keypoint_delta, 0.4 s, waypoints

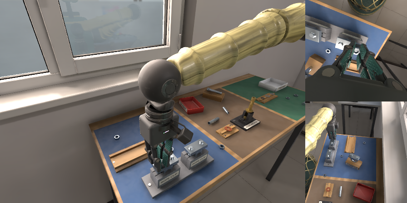R 14 359 294, 0 100 -1, -84 0 -55, 15. Camera 465, 0 51 86, 100 1 0

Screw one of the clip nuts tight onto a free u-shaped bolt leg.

R500500499499499474503500529
